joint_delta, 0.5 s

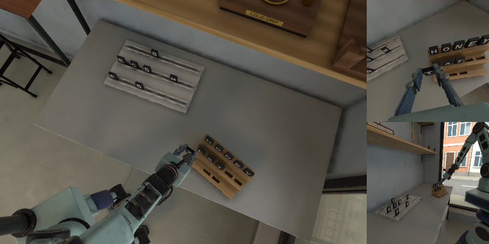R joints 29 25 31 137 -19 -15 -8, 520 65 199, 59 25 -77, 39 -92 0, 35. Torso joints 412. Base. Camera 408 -64 1147, 16 24 -96, 86 -51 1

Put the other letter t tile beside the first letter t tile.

R699610562398339562510491 B500500500
